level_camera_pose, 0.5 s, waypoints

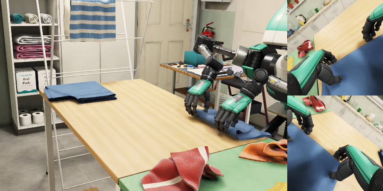R 256 452 1278, 7 99 -10, -81 -1 -59, 53, tips 15 13 124, 21 81 125, 4 82 125, -12 81 122, -28 82 109. L 329 452 1126, -5 99 9, 91 1 42, 52, tips 15 -13 124, 21 -80 125, 4 -81 125, -13 -81 122, -27 -83 109. Base. Camera 478, 1 29 96, 100 -3 0
R564613570507599490419499441053t500500500i500500500m500500500r500500500l500500500 L582613532495599509591501542052t500500500i500500500m500500500r500500500l500500500 B500500500

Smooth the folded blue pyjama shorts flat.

R563613569508599491419501441003t504539490i500478496m500487498r500492500l500493500 L581613531496599510591499541039t500490499i500507499m500504500r500509500l500507500
